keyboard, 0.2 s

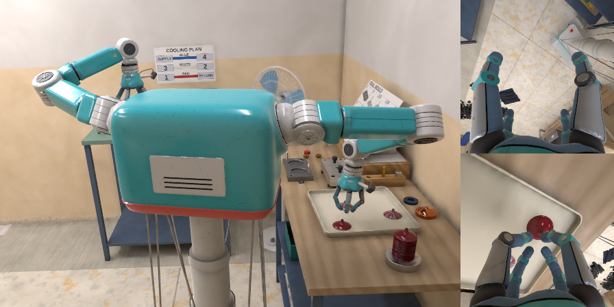R 367 725 1279, -11 99 -5, -95 -9 29, 23, tips 0 -18 123, 17 0 123, 0 18 123, -17 0 123. L -370 399 1514, 0 100 0, 98 0 -21, 126, tips 0 73 123, 73 0 123, 0 -73 123, -73 0 123. Base. Camera 796, -2 37 93, 100 5 0

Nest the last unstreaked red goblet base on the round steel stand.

R> a9 r4 s3 i2 l5 x6 thumb 0 2 -2 index -5 0 -2 middle 0 -5 -2 ring 5 0 -2
